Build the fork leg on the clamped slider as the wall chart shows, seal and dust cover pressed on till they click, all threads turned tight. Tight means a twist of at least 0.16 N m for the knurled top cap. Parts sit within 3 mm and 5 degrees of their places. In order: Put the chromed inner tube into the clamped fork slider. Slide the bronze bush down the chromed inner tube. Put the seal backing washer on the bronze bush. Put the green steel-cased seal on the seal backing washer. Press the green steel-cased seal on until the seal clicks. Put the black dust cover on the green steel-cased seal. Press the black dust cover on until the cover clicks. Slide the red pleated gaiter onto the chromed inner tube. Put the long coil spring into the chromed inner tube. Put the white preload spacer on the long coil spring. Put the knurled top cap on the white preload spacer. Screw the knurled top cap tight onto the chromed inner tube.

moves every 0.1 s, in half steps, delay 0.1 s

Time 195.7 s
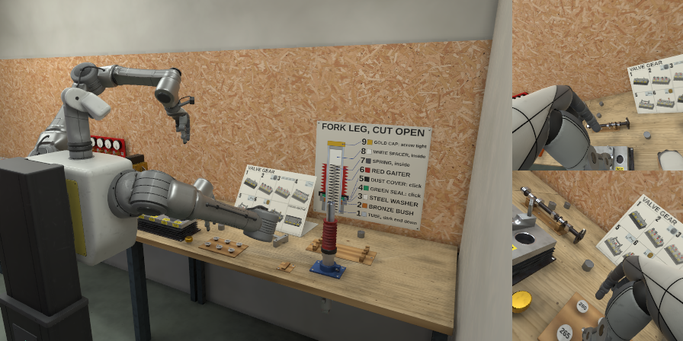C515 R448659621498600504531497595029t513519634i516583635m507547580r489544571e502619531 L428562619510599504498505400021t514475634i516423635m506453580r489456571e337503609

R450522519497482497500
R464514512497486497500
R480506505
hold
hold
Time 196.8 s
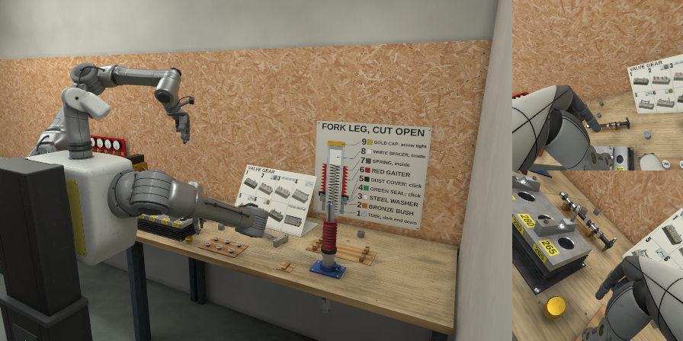C515 R436665626500600500517500599029t513519634i516583635m507547580r489544571e495620539 L428562619511599504498504400021t514475634i516423635m506453580r489456571e337503609

hold
R484508500
R469518501
R459526500
R454528501
R458532502
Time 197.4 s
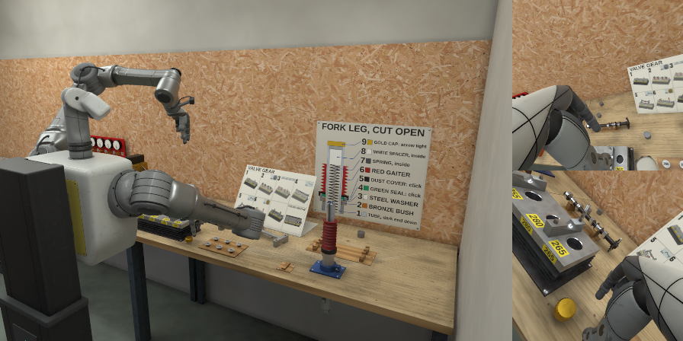C515 R431668627500600500517500599029t513519634i516583635m507547580r489544571e492623541 L428562619510599504498504400021t514475634i516423635m506453580r489456571e337503609

R467532500
R478528499
R488522499
R494512501
Re501496502
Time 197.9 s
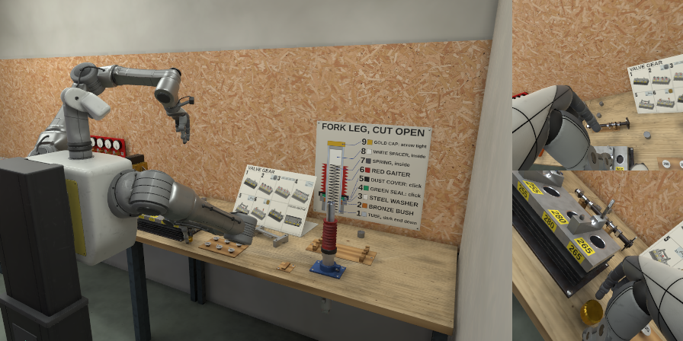C515 R423676627500600499517500599029t513519634i516583635m507547580r489544571e485629543 L428562619511599504498504400021t514475634i516423635m506453580r489456571e337503609

hold
hold
Rt501504500i500498500
Rt501507500i500495500
hold
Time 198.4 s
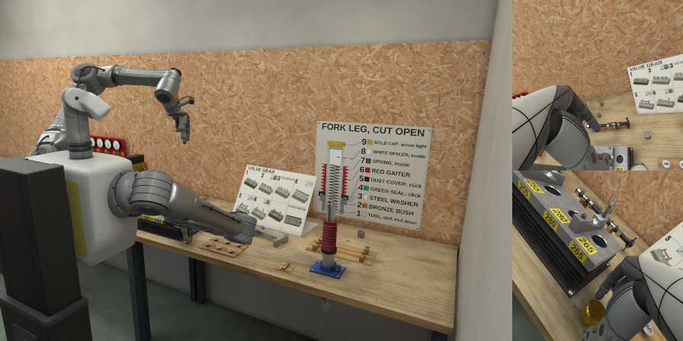C515 R423677627500600500517500599027t514521634i516582635m507547580r489544571e485628543 L428562619511599504498504400021t514475634i516423635m506453580r489456571e337503609

Rt501505500i500495500
Rt501505500i500495500
Ri500495500
Rt501505500i500495500
R499498498t500504499i500495499
